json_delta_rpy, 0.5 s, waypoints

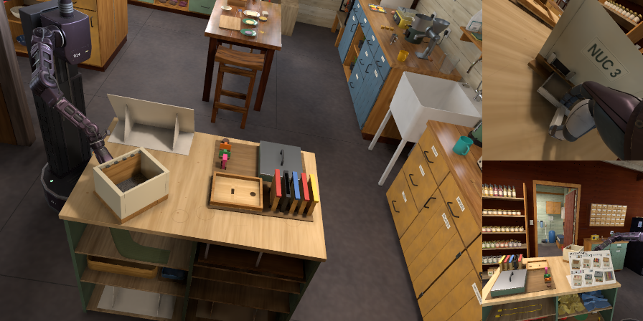R 611 -322 28, 4 0 -100, 97 -22 4, 37, tips 12 14 104, 19 64 105, 5 64 105, -9 36 47, -18 35 42. Base. Camera 1629 -1234 1327, -29 70 -65, 85 51 17

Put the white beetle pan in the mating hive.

{"arm": {"position": {"x": 26.6, "y": -6.7, "z": -0.7}, "rotation": {"roll": -0.1, "pitch": -0.4, "yaw": 0.0}, "grip": 0.28, "thumb": {"thumb_x": 1.7, "thumb_y": 26.0, "thumb_z": -7.0}, "index": {"index_x": -0.4, "index_y": -13.9, "index_z": -3.0}, "middle": {"middle_x": -0.6, "middle_y": -13.0, "middle_z": -4.0}, "ring": {"ring_x": -0.2, "ring_y": 0.2, "ring_z": -0.1}, "little": {"little_x": 0.3, "little_y": 0.0, "little_z": -0.1}}, "base": {"forward": 0.2, "left": 0.0, "turn_left": 0.0}}
